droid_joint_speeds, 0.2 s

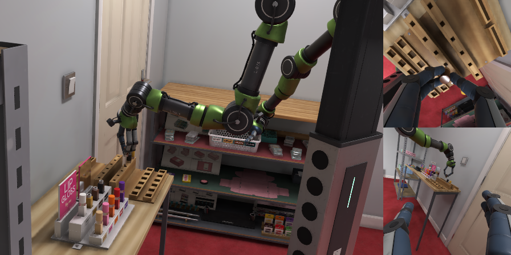R joints 11 40 1 40 -107 -84, 469 -91 113, -3 100 1, 90 2 43, 126, tips 0 -75 146, 12 74 147, -12 74 147. L joints 43 4 97 27 -71 136, 451 499 119, 0 0 -100, 100 1 0, 7, tips 0 12 144, 12 -13 146, -12 -12 146. Torso joints 800. Base. Camera -835 1248 705, 74 -60 -31, -61 -79 10

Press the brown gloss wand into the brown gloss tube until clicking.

[0.00, 0.02, -0.03, 0.00, 0.01, -0.01, 0.00, 0.000, 0.000, 0.000, 0.000, 0.000, 0.000, 0.000, 0.000, 0.000, 0.30, 0.06, 0.23, 0.12, -0.41, -0.17, 1.00, 0.000, 0.000, 0.000, 0.000, 0.000, 0.000, 0.000, 0.000, 0.000, 0.000, 0.000, 0.000, 0.00]
